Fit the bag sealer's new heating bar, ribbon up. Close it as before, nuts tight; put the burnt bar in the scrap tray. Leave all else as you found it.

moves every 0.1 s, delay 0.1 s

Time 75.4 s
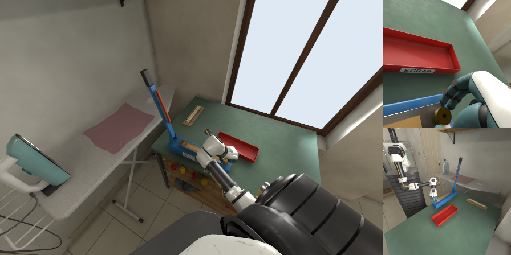C546 R542671358500600500595500533030t515524624i524570625m506570625r490540566l478539560e550629276 E467546

hold
hold
Rt500505500i500496500m500496500
hold
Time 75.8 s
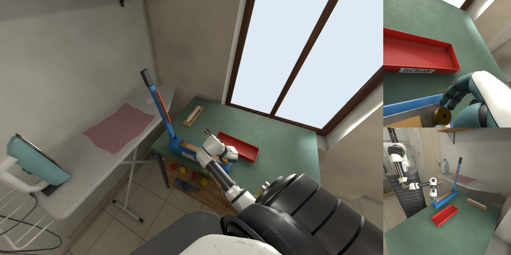C546 R542671359500600500595500532030t515524624i524570625m506570625r490540566l478539560e549629276 E467546

Rm500496500
Rt500501500i500496500m500496500
Rt500499500m500495500
Ri500496500m500501500
Ri500496500m500501500
Rt500503499i499500500m500498499
R499499499t501509498i499498499m500495499r500500499l501500499
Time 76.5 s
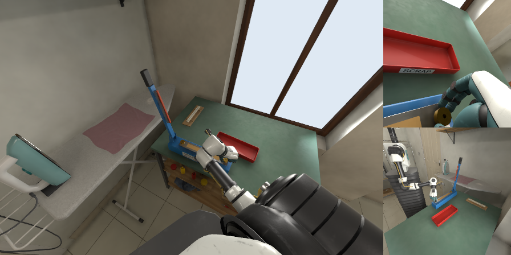C546 R542671359500600500595500533023t515526624i524563625m506566625r490540566l478539560e549629276 E467546

Rm500494499r500500497l501500497
R499499499500497500500t501509498i499495498m500494498
R499499500500489500500t501510498r500500497
R499499500500478500500t501511497i499494498m499493497r500500497l501501497
R500499499500464500500i499495499
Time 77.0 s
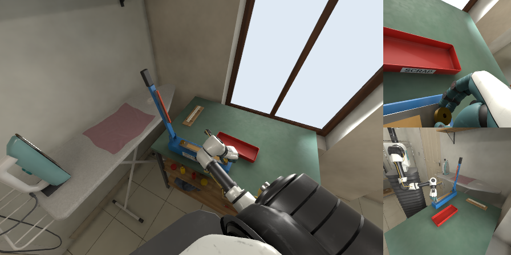C546 R542671359500600500593500537020t515528624i523563625m507564625r490540563l479539557e550629275 E467546

R500499499500454500500t499511497m500494498r500500497
R500499499500449500500t499512497r500500497l500500498
R500499500500448500500t498514496i499494498m500494498l500500498
R500499500500447500500t498516496i499493498m500493498r500501497l500500498
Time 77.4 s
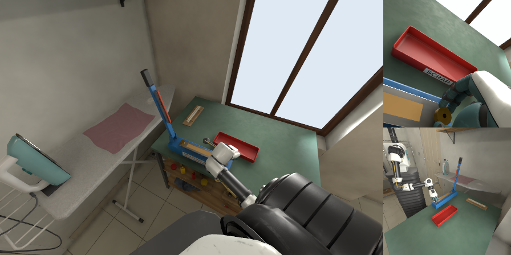C546 R542671359500600500561500580019t517528624i523563625m506563625r490540560l479540554e565625268 E467546

R499499500500447501500t498516495m500493497l500501498
R500499499500448501500m500493497
R500499500500448501500t497516495r499501499
R500499500500448500500
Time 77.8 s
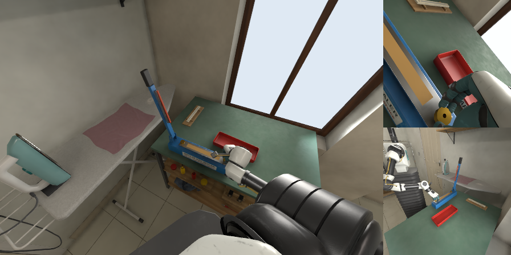C546 R541671359500600500496500600019t517529624i523563625m507563625r491541557l479541551e589607270 E467546

R500499500500451500500r499501499l500501500
R500499500500459500500
R500499501500465500500
R501499501500470500500t498515496m499491497r500502499
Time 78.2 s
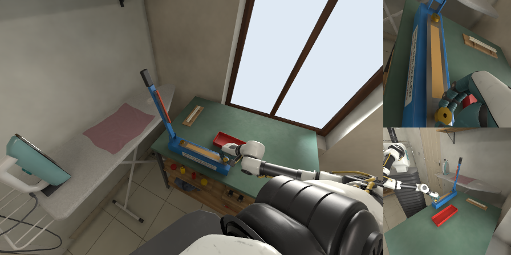C546 R541671358500600500438500578019t515529624i523563625m506564625r490542556l478542551e601587283 E467546

R501499501500473500500
R501499501500474499500
R501499501499474499500
R501499501499472499500
